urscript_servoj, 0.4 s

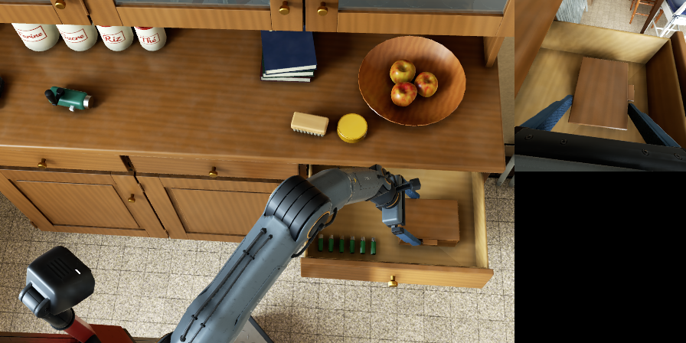R joints -7 57 90 -62 26 106, 766 -20 798, 37 -35 -86, -70 -71 -1, 128. Torso joints 683. Camera 85 -339 2593, 22 37 -90, 76 -64 -7
servoj([-0.1193, 0.9881, 1.5643, -1.0776, 0.4623, 1.8545])
rq_move(0)
set_torso([0.683])

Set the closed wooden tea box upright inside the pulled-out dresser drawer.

servoj([-0.1726, 0.7968, 1.6923, -0.9585, 0.5241, 1.7694])
